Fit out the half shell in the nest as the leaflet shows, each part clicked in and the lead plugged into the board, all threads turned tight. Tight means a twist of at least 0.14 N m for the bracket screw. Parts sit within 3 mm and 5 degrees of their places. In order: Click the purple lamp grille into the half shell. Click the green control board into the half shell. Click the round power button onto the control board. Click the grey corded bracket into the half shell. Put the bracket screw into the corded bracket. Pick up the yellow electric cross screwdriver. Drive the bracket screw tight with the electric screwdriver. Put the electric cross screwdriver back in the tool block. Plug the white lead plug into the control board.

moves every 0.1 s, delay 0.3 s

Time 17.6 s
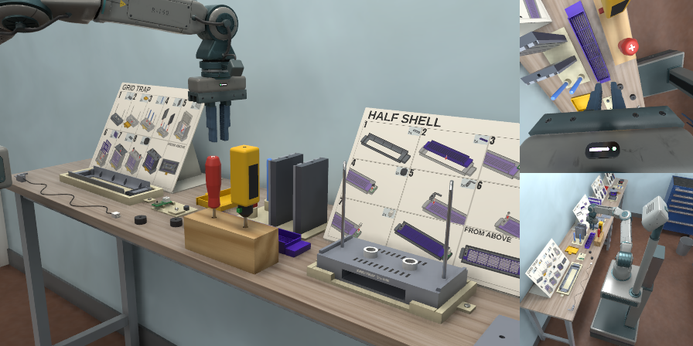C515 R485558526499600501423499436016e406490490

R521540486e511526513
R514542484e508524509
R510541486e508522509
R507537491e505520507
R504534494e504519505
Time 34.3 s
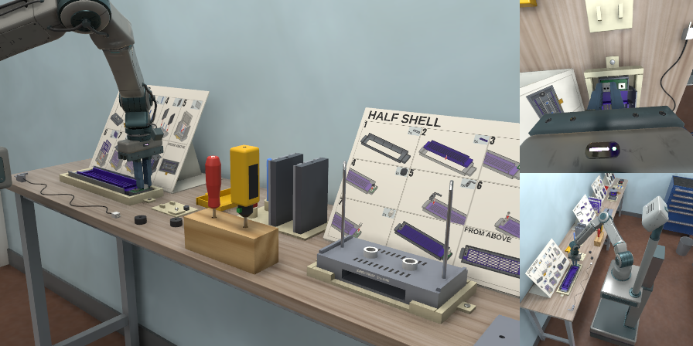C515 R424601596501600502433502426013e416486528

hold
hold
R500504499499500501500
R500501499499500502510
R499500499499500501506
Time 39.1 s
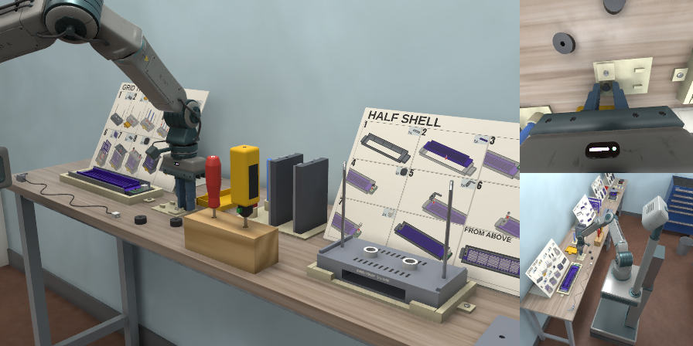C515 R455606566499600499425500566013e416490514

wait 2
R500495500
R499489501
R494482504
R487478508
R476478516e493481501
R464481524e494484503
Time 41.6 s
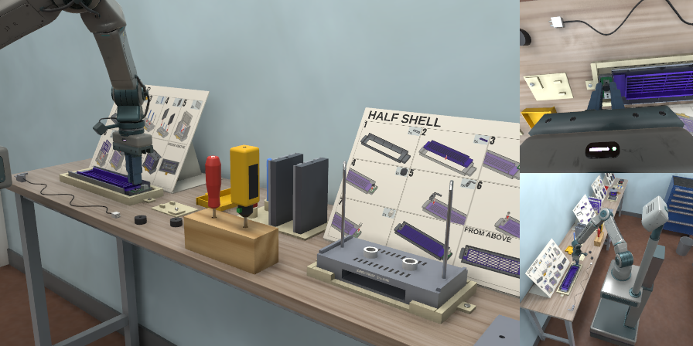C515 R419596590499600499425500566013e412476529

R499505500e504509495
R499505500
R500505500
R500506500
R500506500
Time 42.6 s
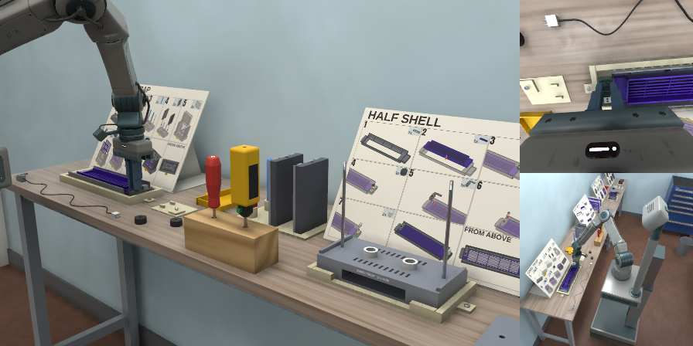C515 R419600590499600500425500566013e414481527

R500507500500500500500
hold
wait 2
R500503500
R500501500500500500510
R500500500500500500506
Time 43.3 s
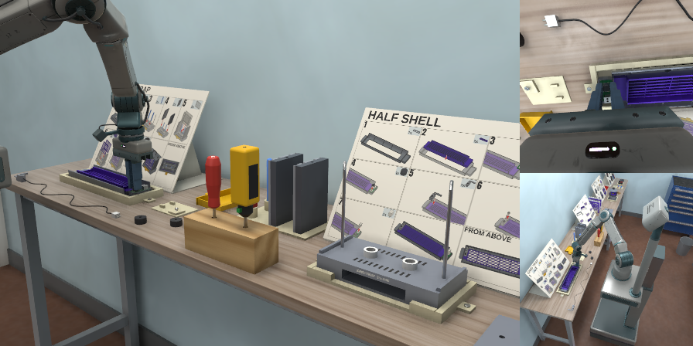C515 R419600590500600500426500567013e414481527

hold
hold
hold
hold
R500497500
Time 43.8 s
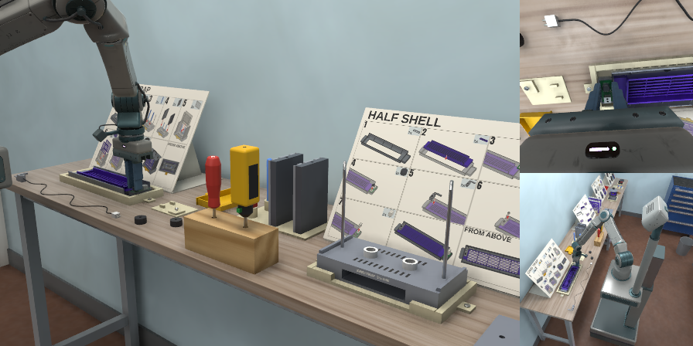C515 R419600590500600500426500567019e414481527

R499493500
R495489503500497500500
R489486507500493500500
R477486515500486500500
R466489523500479500500
R454495530500473500500
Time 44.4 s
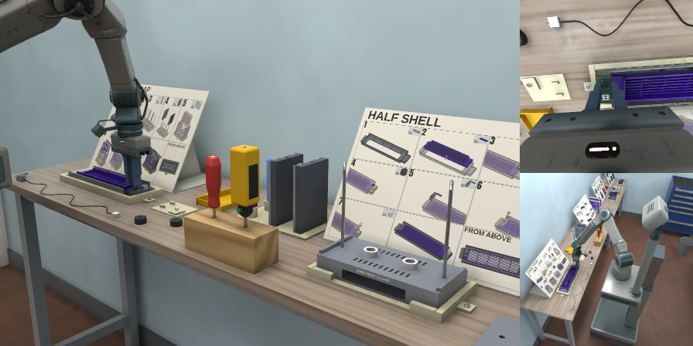C515 R417596592500600500423500563019e413478527

R447500535500469500500
R444503537500466500500
R443503538500465500521e497508549
R443503537501466501500e494509550
R444503537501467501500
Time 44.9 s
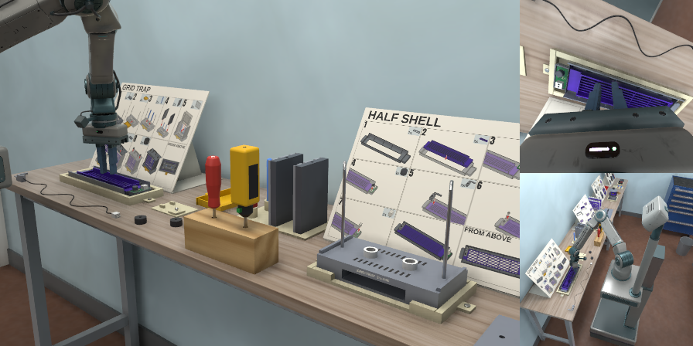C515 R390594610500600500401500511019e413478544

R449503533500470500500
R457502528500474500500
R469501520501481500500
R481501512501488500500
R491500506
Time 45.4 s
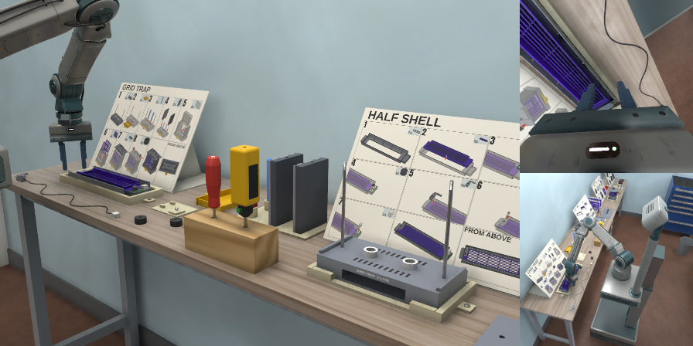C515 R365595626500600500408500461040e408484570

R497500502500499500500
R500500500
hold
hold
hold
B500500504
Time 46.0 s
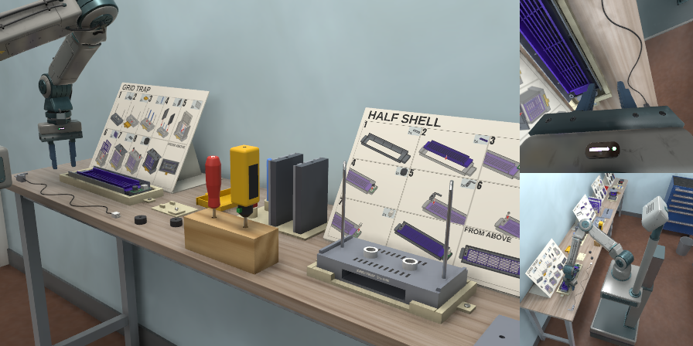C515 R360595629500600501413500451040e406485575

B500500517
B500500536
B500500553
R498500501 B500500563
B500500567
B500500565
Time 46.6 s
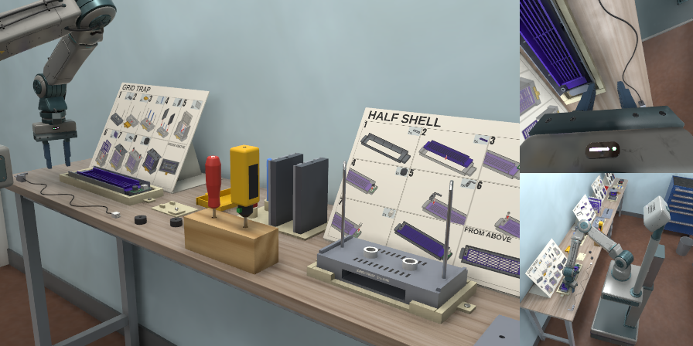C515 R351595633500600501417500444040e401485582

B500500557
B501500543
B501500526
R502500500
hold
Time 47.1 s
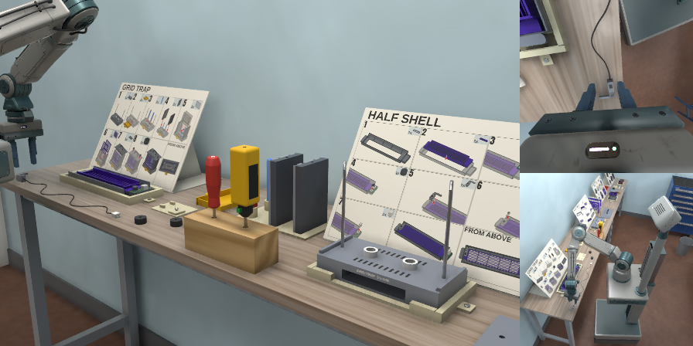C515 R325595638500600501431500427040e386485600

hold
hold
hold
hold
R500502500500500500491
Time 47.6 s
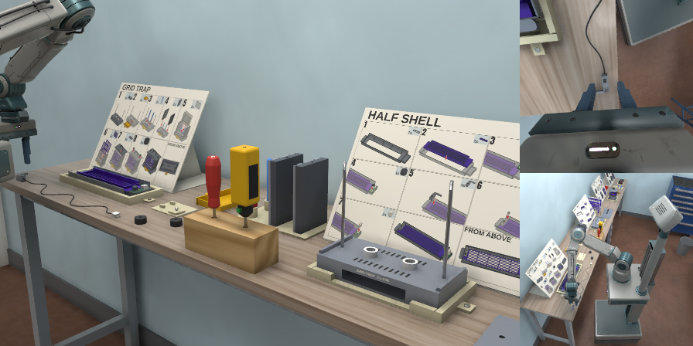C515 R324595638500600501433500426040e385485601

R500505501500500500486
R500509502
R500512503500499500500
R500514503
R500514502
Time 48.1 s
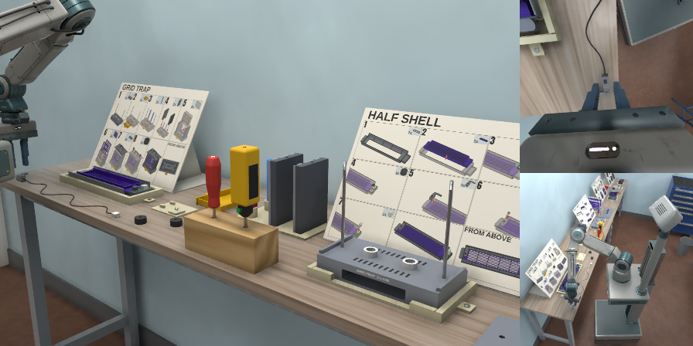C515 R324597638500600501433500426026e385487601

R500512501
R500510500
R500507500499500500500
hold
R500501500
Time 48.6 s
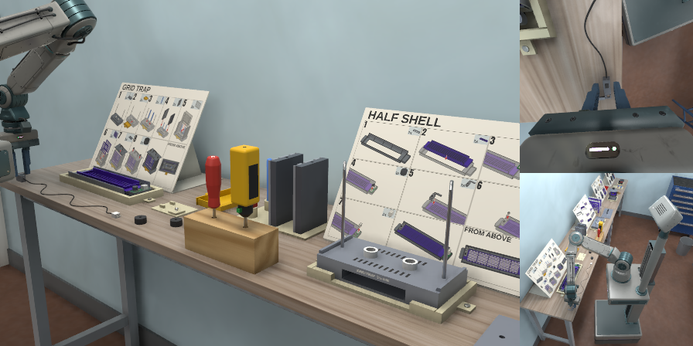C515 R324604639500600500433500426026e384492604

hold
R500500500500500500474
hold
hold
hold
hold
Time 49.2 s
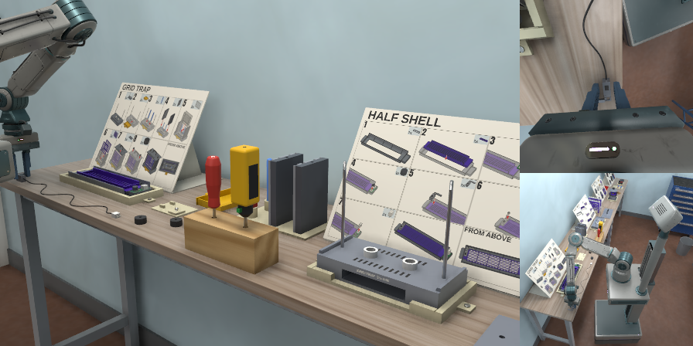C515 R324605639500600499433499426013e384493605

hold
R500495500
R501489500
R503481500500502500500
R506476500500506500500
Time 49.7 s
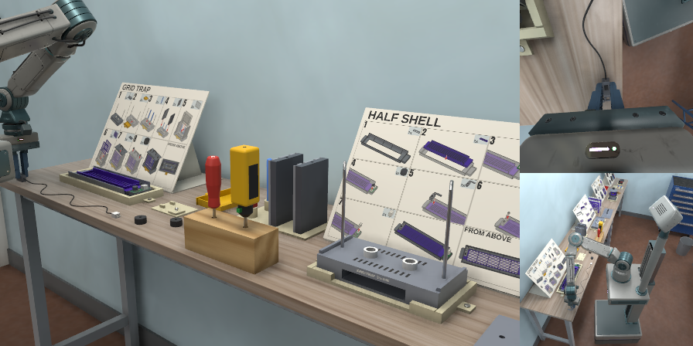C515 R324604640500600500433499426013e384493604

R514476500500515500500
R524480500500524500500
R534487501500533500500
R541494502499539500500
R544497502499543500500
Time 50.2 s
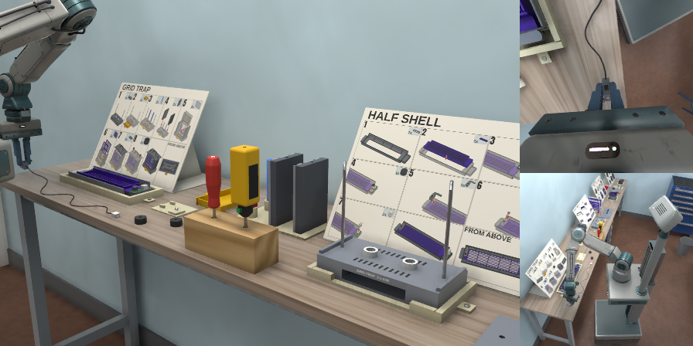C515 R332593640500600500416500446013e387484597

R545498502500544500500
R545497502500544499500
R544498501500543499500e507491482
R541501501500539500500e506493485
R535503501500534500500
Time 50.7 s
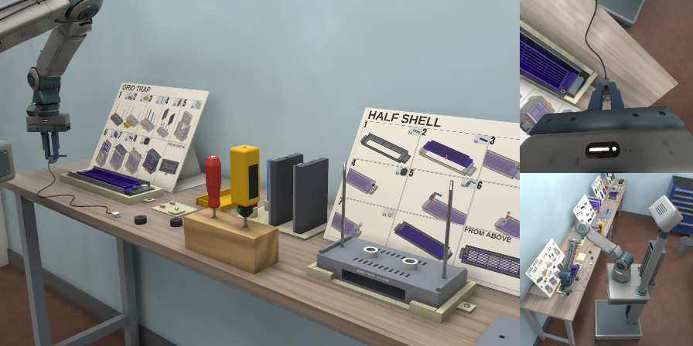C515 R353591640500600499401500515013e395479585

R526506501500526500500
R517509501500517499500
R508509500500508499500
R503507500
R500503500500500500500
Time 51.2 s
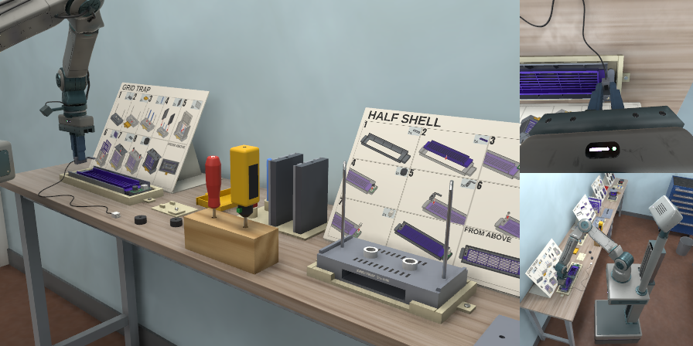C515 R370594641500600499425501566013e397479580

hold
hold
R500500500
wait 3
R501501500
R501503501499501501500
R502504501498501501500
R501504501
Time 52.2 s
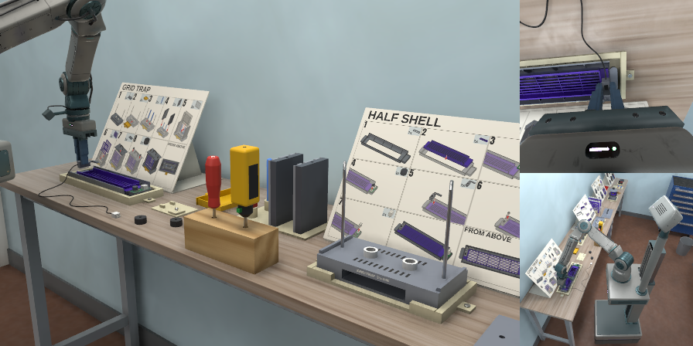C515 R370595641500600499426501567013e398480581

R501505500
R501505500
R501505500
R500505500
R500505500
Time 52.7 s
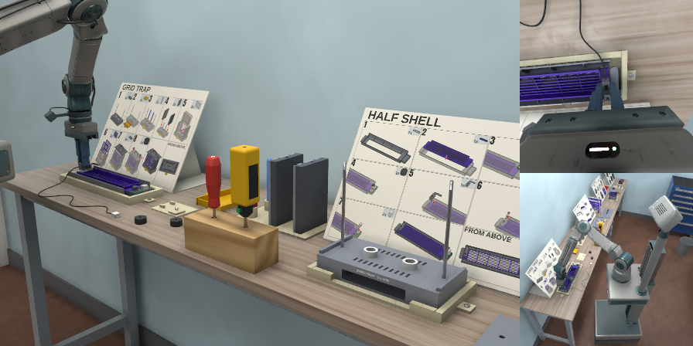C515 R371598641499600497426501567013e398482582

R500505500
R500505500
R500505500
R500506500
R500507500
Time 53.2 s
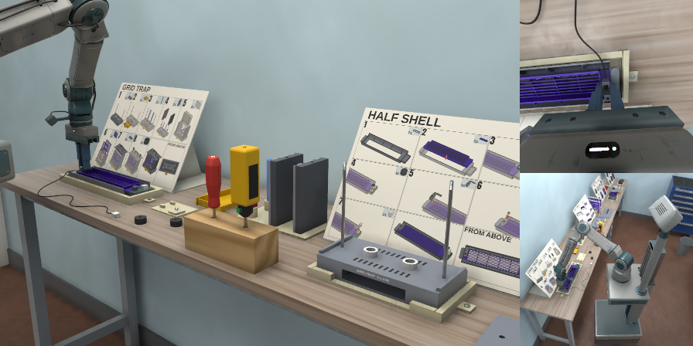C515 R371601641499600497426501567013e398484583

R500508500
hold
hold
R500504500
R500501500499500501510
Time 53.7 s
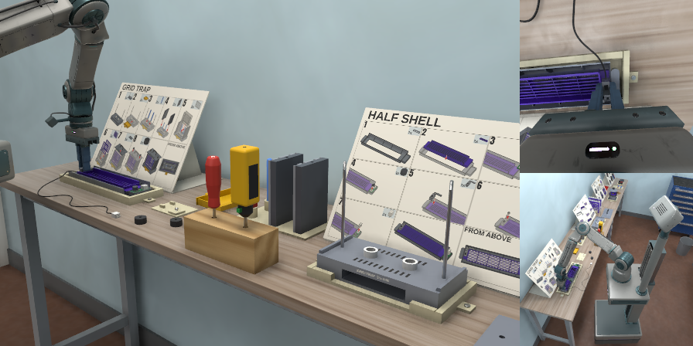C515 R371601641499600498426501567013e399484583

R500500499499500501505
hold
hold
hold
hold
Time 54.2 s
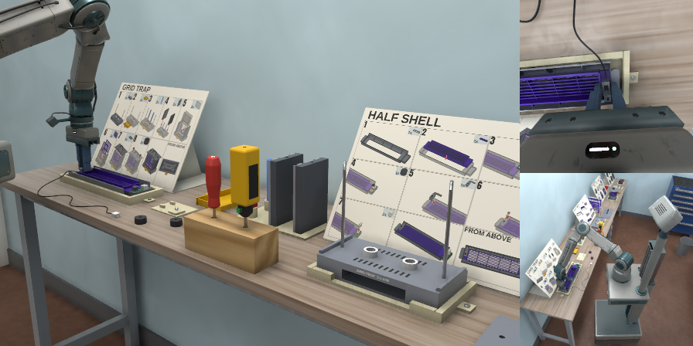C515 R371601641498600497426501567018e399485583

R500497500
R500493500
R504488496
R509485491
R519485481
R528487472
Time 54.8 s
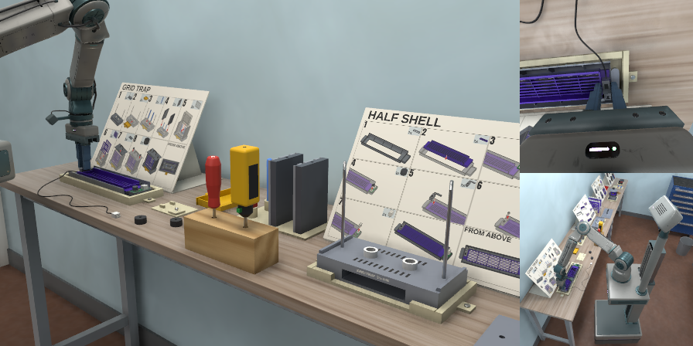C515 R371598640499600497426501567018e399483581

R538492462501500499500
R544496456
R547499453
R548500453500500500508
R547500453
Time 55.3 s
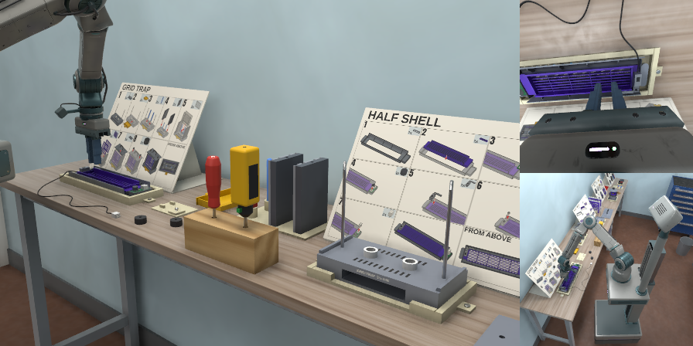C515 R387593624499600498426501567018e404476562

R547499453e503496454
R547499453
R547499453500500499503
R547500453
R547500453
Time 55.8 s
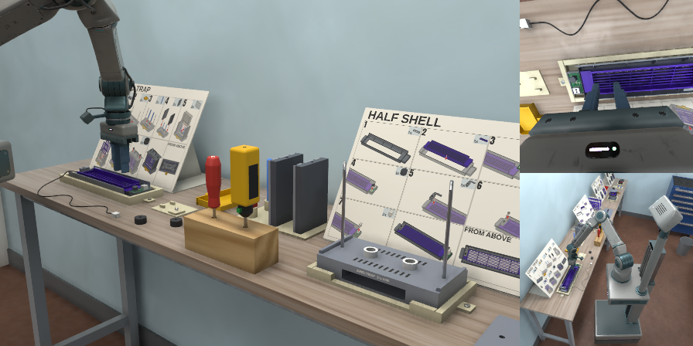C515 R412592599499600498426501567026e407474536

R547499453
R547499454
R543502457
R536506463501500499500
R526510473
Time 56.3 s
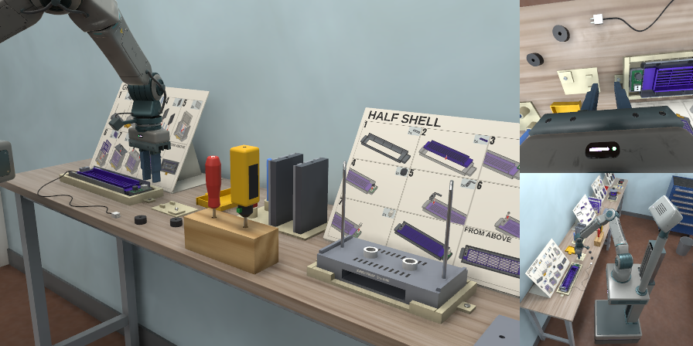C515 R439592572499600498426501567029e406478514

R517512483
R509511493
R503509498
hold
hold
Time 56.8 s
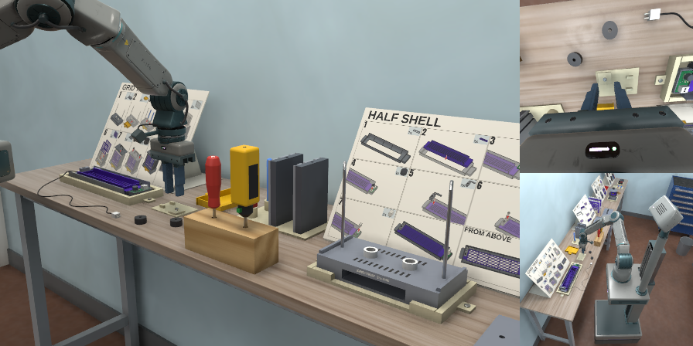C515 R450597561500600499426500567029e407485506

hold
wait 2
R500503500500500500491
R500506500
R499509500
R499511500
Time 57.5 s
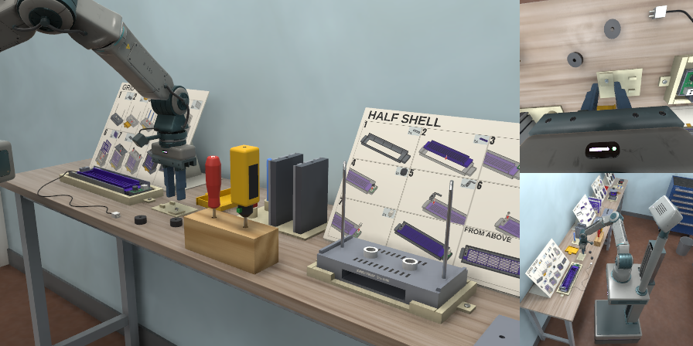C515 R450598561500600499426501567028e407486507

R500512500
R500511500
R500508500
R500504500
hold
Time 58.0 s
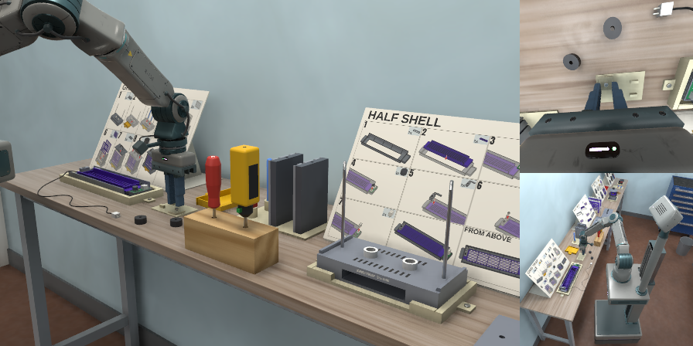C515 R450603561500600499426501567020e409489508

hold
R500500500500500500480
hold
hold
hold
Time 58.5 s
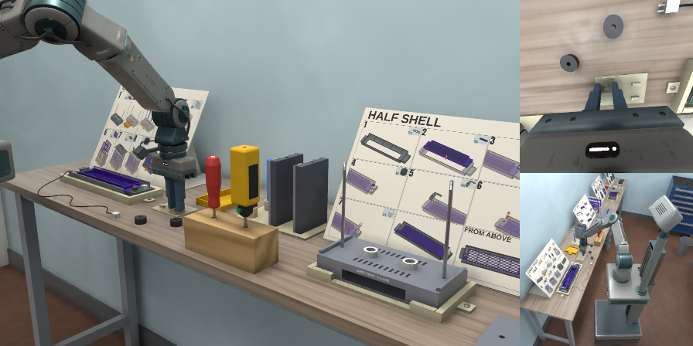C515 R450605561500600499426500567008e409490508

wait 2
R499495500
R499489501e498491503
R495482505
R490479511
R481480521
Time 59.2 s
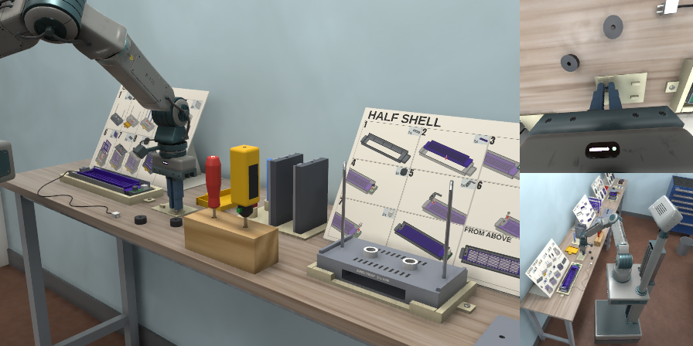C515 R449602561500600499426501567008e409488508

R472484532
R464490542
R459495547
R456498549500500501500
R456497550
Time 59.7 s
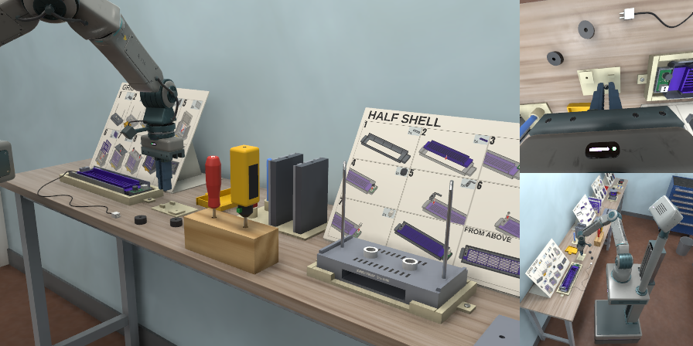C515 R438594574500600499426501567008e407479515

R456497550
R456498549
R456498549
R456497549e495497548
R456497549
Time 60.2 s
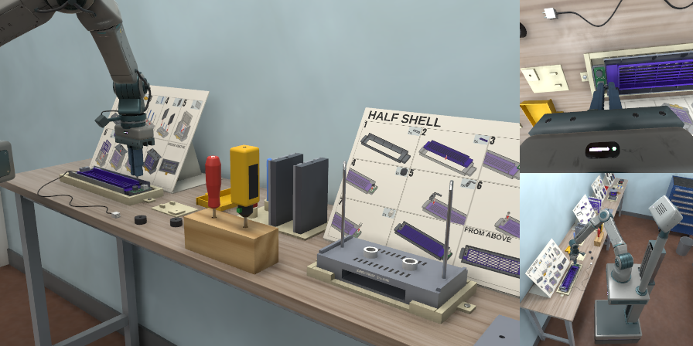C515 R415593601500600499426501567008e408476536

R456497549
R456498549
R456498549
R459500545
R465502539
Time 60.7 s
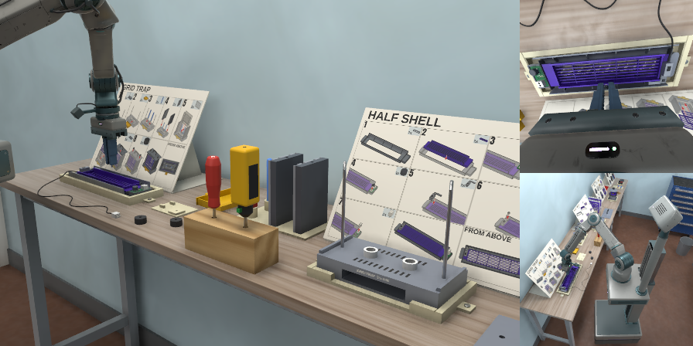C515 R392591627500600499426501567008e404476562

R475506528
R484509519
R492509509
R497506503
R500503500
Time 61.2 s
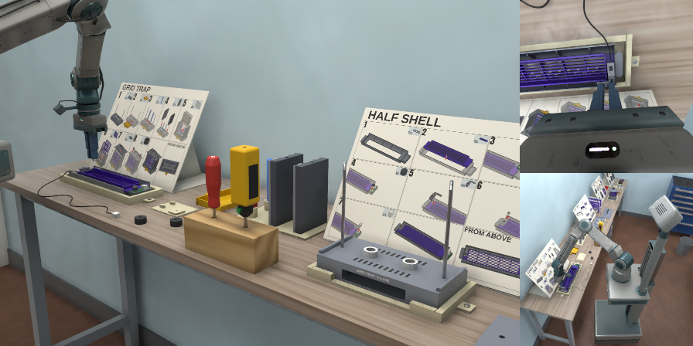C515 R376594645500600499426501567008e399482580

hold
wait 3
R500501500
R500502500
R500503500
R500504500
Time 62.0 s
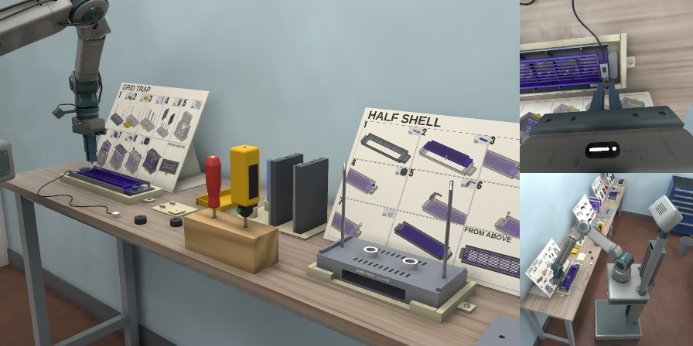C515 R375595646500600499426501567008e399483582

R500505500
R501505500
R501505500
R500505500
R499504500
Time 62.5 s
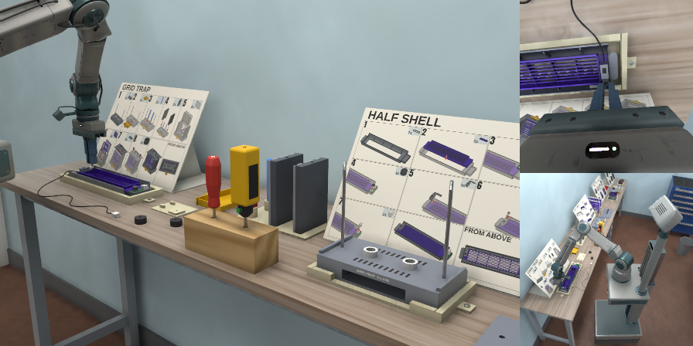C515 R375598646500600499426501567008e399484582

R500503500
R500502500
hold
hold
R500502499500500500510
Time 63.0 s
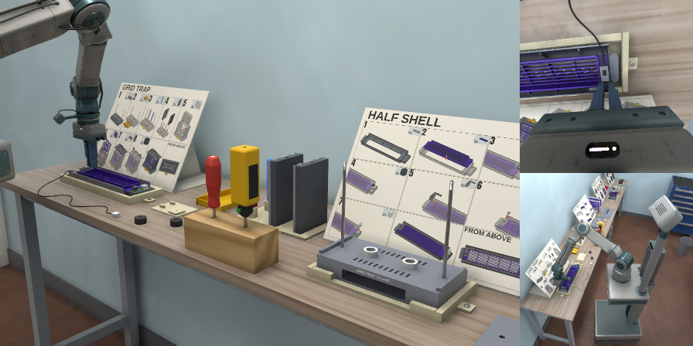C515 R375599646500600499426501567008e399486583

R500502499500500500506
hold
R500501500
hold
hold
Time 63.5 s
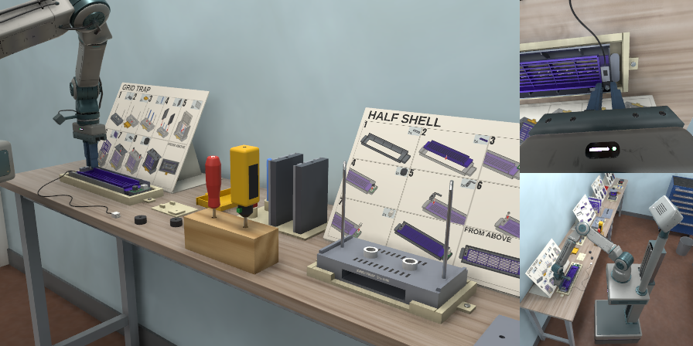C515 R375599646500600499426501567014e399485583

R500499500
R500495500
R503488497501501500500
R506481492501502500500
R514478482500505500500
R522478472500509500500
R530480462500512500500
R535482455500514500500e504475454
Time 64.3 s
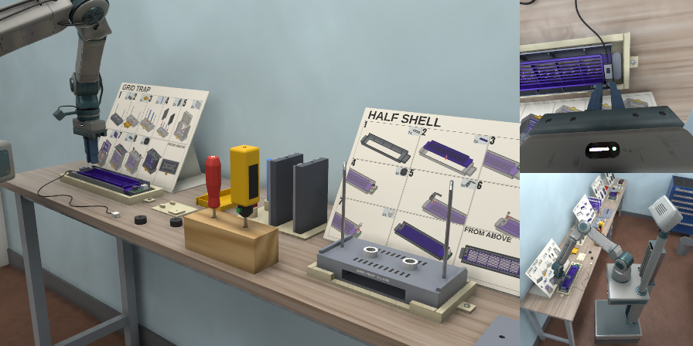C515 R378593642500600500428500570014e400480577

R538484451500515500500e502476451
R539484450500515500522e500479450
R539484450500515500500e498482451
R538485450499515501521e495484452
R538485450499516500500
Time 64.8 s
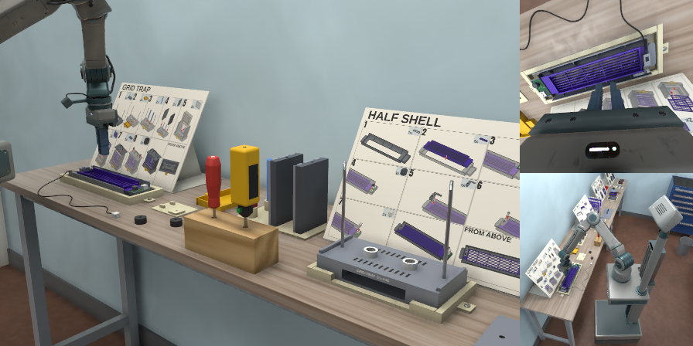C515 R394584621501600500446500584014e401467552

R539485450500516500505
R539484450500515500500
R539484450500515500504
R539484451499515500500
R539485451499515500505
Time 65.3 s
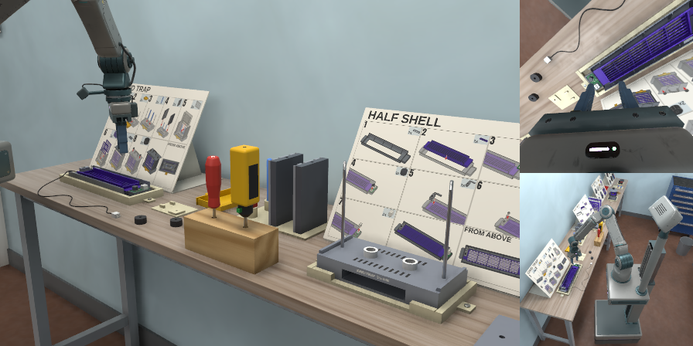C515 R414575595500600500472500596045e397460527

R539485451500515500500
R538485450500515500504
R538484450500515500500
R538485450500516499505
R539485450500516499500
